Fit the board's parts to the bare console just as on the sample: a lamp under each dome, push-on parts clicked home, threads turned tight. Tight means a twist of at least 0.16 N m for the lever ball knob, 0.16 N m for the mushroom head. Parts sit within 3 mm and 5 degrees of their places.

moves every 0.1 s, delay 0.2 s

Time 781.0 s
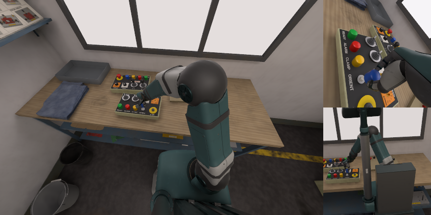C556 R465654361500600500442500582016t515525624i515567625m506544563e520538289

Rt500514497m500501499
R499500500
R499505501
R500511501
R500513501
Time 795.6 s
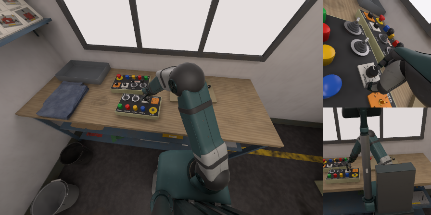C556 R471664383500600500453500588025t516520625i515575625m507544569e517549305

R491500501
R492499494500498500500t500502500
R492500495500498500500t501503500
R491500497t501504500
R492500498500499500500
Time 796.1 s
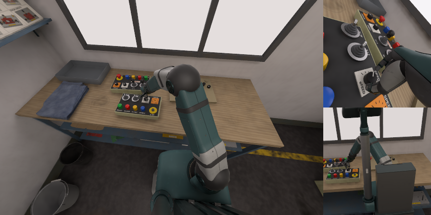C556 R467664386500600500451500587026t515518625i515573625m507543574e515551306

R502500497t500505499
R512500495501501500500
R511500496
R505500498500501500500t499500500
Rt500498500
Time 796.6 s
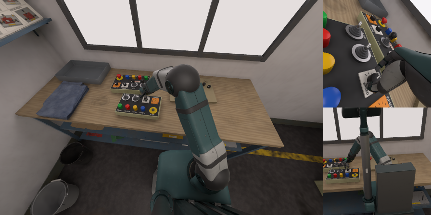C556 R467664384500600500451500587021t515522624i515573625m507543574e516550305

hold
hold
hold
R500500501t500504500i500496500
hold
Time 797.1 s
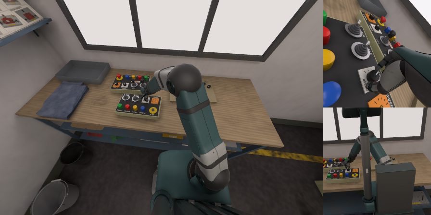C556 R468664384500600500452500587023t515521624i515573625m507543574e516550305

hold
Rt500503500i500496500
Rt500503500
Ri500496500
Rt500499500i500501500
R500500500500501501500t500503499i501496499
R501500501499506504500t500508498i501492498m500500497
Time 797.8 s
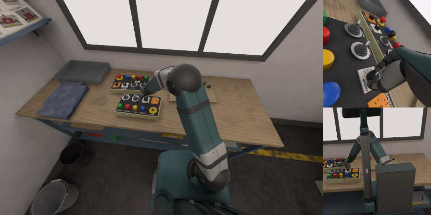C556 R468664384500600500452500587015t515525624i515568625m507543574e516550305

R502500501497511508500t501511498i502489498
R502500500497514510500i501490498m500500497
R502501500497514510500t501511498i501490498m500500497
R502501500497513510500m500500497
R502501500497513510500m500500497
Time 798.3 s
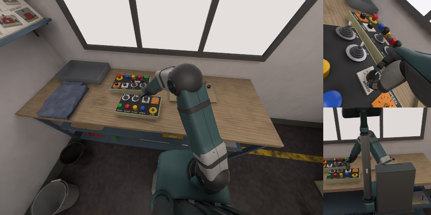C556 R468664384489599498466498594013t515527624i516566625m507544571e517550305

R502502500497514510500m500500497
R502502500497513510500
R502501500498508506500m500500497
R501501500499503502500
hold
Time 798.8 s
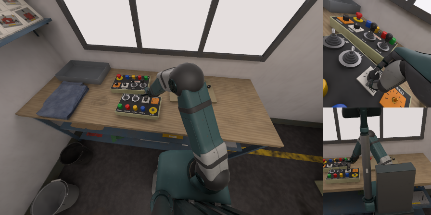C556 R468664384470595497489499599013t515527624i515567625m507544566e517550305

Rm500501498
Rt501508498i501492498m500501499
Rt500503499i500497499
R500500500t500499500i500501500m500499501
Rt500497500i500503500
Rt500496500i500503500
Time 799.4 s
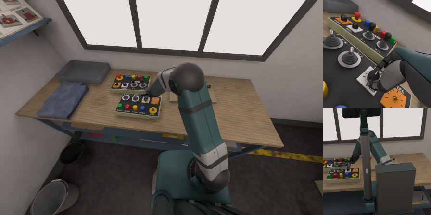C556 R468664384470595497490500599014t515526624i515567625m507544563e518550306

hold
Ri500502500m500500503
Rm500500506
Rm500500506
Rm499500506
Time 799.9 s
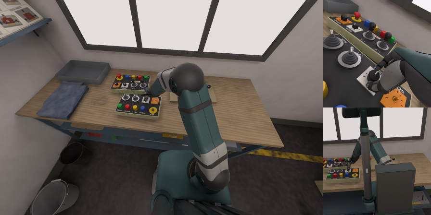C556 R468664384470595497490500599020t515523624i515571625m507543567e518550305

R500498500
R500494500
R500491500500499499500m500500502
R499492500501495496500
R499494500502490492500
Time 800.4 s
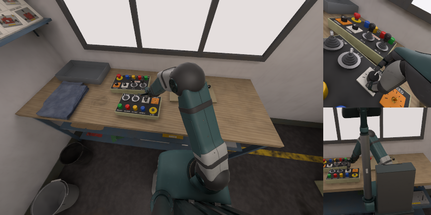C556 R468662384471596497489500599020t515522624i515572625m506543573e518549305

R498495500503487490500
R498495499504486490500m500501500
R498496499504486490500
R498496499503486490500
R498496499503486490500
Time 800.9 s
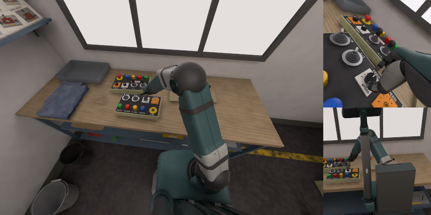C556 R468660384487599498468498595020t515522624i515572625m506543574e518548303

R498496499503487491500
R499497499502492494500
R499499500
hold
R500500500500500500500
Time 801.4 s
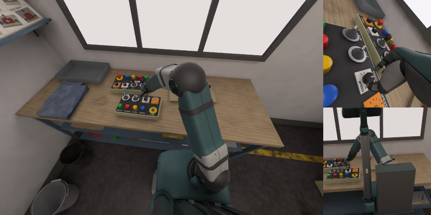C556 R468658384500600500452499588020t515522624i515572625m506544574e517547303

Rt500504500i500495500
R500500502
R500501504
R500502503t500503500i500495500
Ri500495500
Rt500503500i500495500
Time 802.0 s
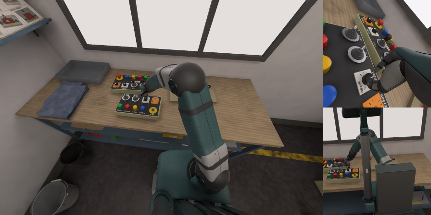C556 R468659385500600500452500588014t515526624i515567625m506544574e517548303

R501501500i500495500
R500502500t500503500i501495500
R500502500t500503500i501495500
Rt500503500i501495500
R501501500t499503500i500495500
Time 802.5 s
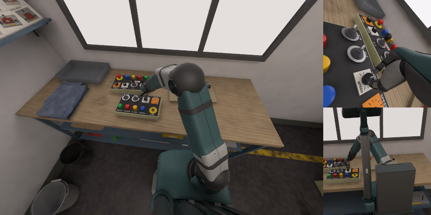C556 R468659385500600500452500588007t516530624i516560626m506544574e517548304

R501502500t499503500i500495500
R500503500t500498501i501495500
R500505500t501503500i501496499
R500507500t500504500i500497499
R500510499t500504500
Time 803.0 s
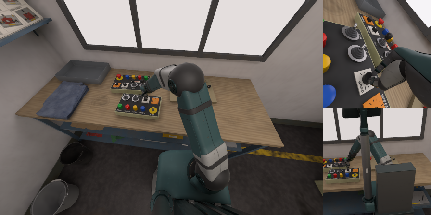C556 R468660385500600501452499588001t515532624i517553626m506544574e517549304

R500513499t501506498i501495498
R501516499t501508497i501493498m500500497
R501518499
R501518500m500500497
R501518499m500500497
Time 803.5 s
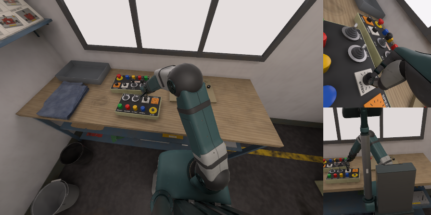C556 R467661386499600501452498588000t514531625i517546624m506544572e516550306

hold
R501517499
R501511499
R501502499
R501489499
R501477499m500500499
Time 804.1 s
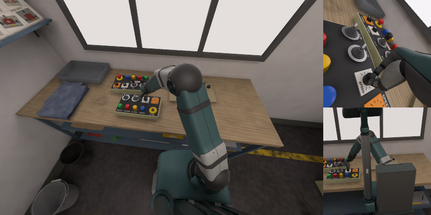C556 R467661386499600501452499588000t514531624i518546624m506544569e516550306

R501478500500500500500t501506499i500498499
Rt501507499i501496499m500500499
Rt500503501i499504501m500500506
Rt500503501
Rt500504501
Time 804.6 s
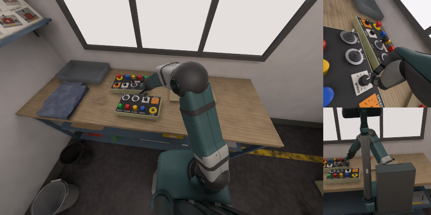C556 R468654385500600500452500588000t515536624i517547624m506544568e518546302

R500502499t501494500i499510501
R500510497t501482500i499522500
R500515496
R500511497
R500504499i499505500
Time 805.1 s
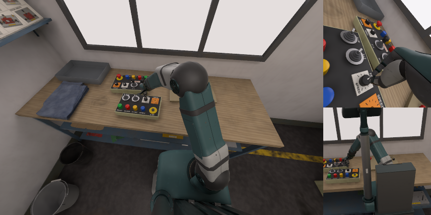C556 R468657384500600500452500588011t515528625i516564626m506544574e517547303

hold
hold
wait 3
R500507500
R500514500
R500515500
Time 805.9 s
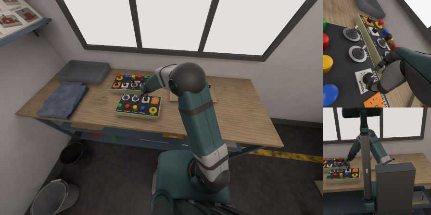C556 R468659384500600500452500588023t515520625i515573626m506544574e517548303

R500511500
R500506500
hold
hold
hold
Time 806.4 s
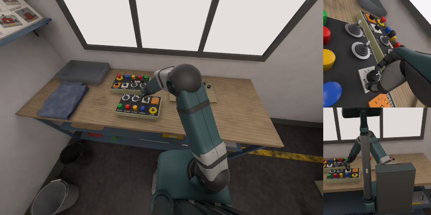C556 R468665384500600500452500588023t515520625i515573626m506544574e516550305

Rt500508500i500494500
hold
Rt500508500i500494500
Rt500506500i500494500
Rt500505499i501494499
Rt501513496i502487496m500500498
Rt502520493i503480493m500500497
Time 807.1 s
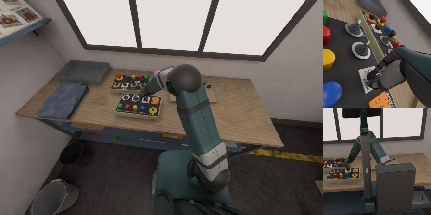C556 R468664384500600500452500588013t515527625i515567626m506544574e516550305

Rt502521493i503479493m500500497
Rt502522493i503479493m500500497
Rm500500497
Rm500500497
Rm500500497
hold
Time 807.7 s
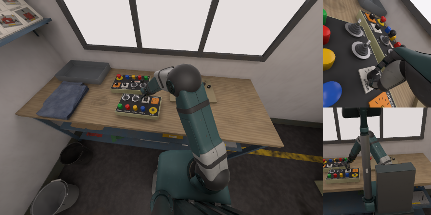C556 R468665384500600500452500588012t515528624i515566625m506544569e516550305

Rm500500497
hold
R500498500m500500497
R500497500
hold
Rm500501499
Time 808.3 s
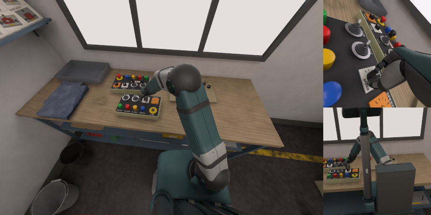C556 R468665384500600500452500588012t515528625i515566625m506544564e516550305

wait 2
R501498500499504503500
R501498500497508505500
R501498500498507504500
R501498500499503502500
hold
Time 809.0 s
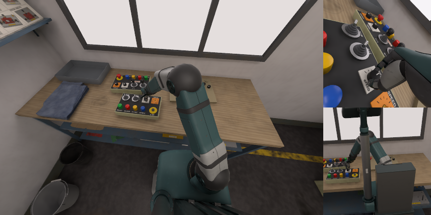C556 R468665384495600498458500591012t514528624i515566625m506545563e516550305

hold
hold
R501498500499504503500
R502498500498508505500
R502498500498507504500
hold
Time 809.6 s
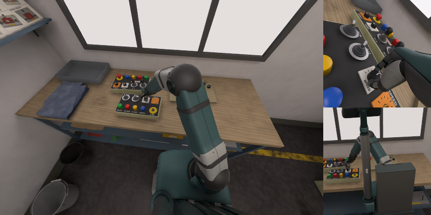C556 R468665384493600497461500592012t514528624i515566625m506545563e516550305

Rt506522493
R501498500501500500500
hold
hold
R501498500499503502500
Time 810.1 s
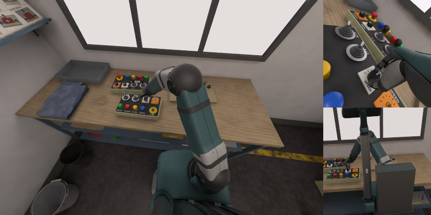C556 R468665384489599496466500594012t514528624i516566625m506545563e517550305

R501498500499506504500
hold
R501497500
hold
hold
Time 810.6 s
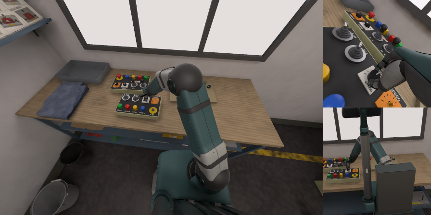C556 R468665384486599496471500596012t514528624i516566625m506545563e517550305

hold
R501498500t503511497i501489497
Rt499500500i500499500
Rt500498500i500502500
R501497500t500496500i500504500
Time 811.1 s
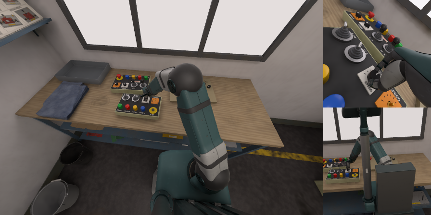C556 R468665384486599496471500596013t515528625i515567625m506545563e517550305

R501494500t500493500i500507500m500499503
R500492500t501493500i500506500m500499507
R500493499t501496500i500502500m500498507
Rt501499500m500499507
Rm500500505
